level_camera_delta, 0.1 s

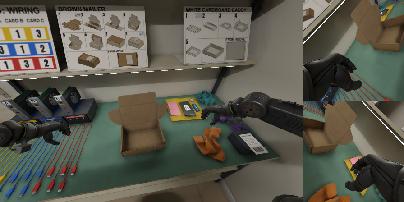R 286 407 326, 0 100 0, -55 0 84, 31, tips 12 18 105, 18 61 106, 3 61 105, -11 61 102, -23 63 91. L -387 408 231, 0 100 0, -29 0 -96, 31, tips 12 -18 104, 18 -61 105, 4 -61 106, -11 -61 102, -23 -62 91. Base. Head -8 40. Camera 630, 0 65 76, 100 0 0

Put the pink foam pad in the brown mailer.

R499500500500500500501t500499500l500500500 L499500500500500500501t500501500i501500500m500500500r500501500l500500500 B500498502
